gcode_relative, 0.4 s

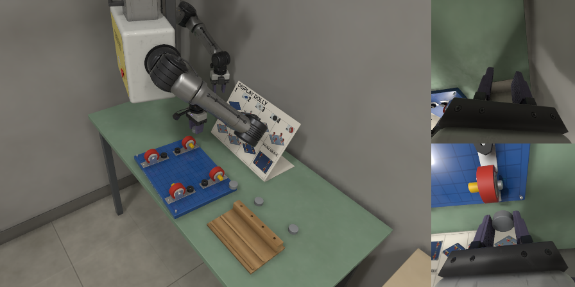R 210 -36 113, 0 0 -100, -30 95 0, 37. L 420 210 149, 0 0 -100, 98 -17 0, 36. Base. Camera -208 -1216 1052, 31 71 -63, 93 -36 6

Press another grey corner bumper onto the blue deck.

T1 G91 G1 X-16.0 Y36.5 Z-32.1 A-0.1 B0.2 C12.4 S0.0
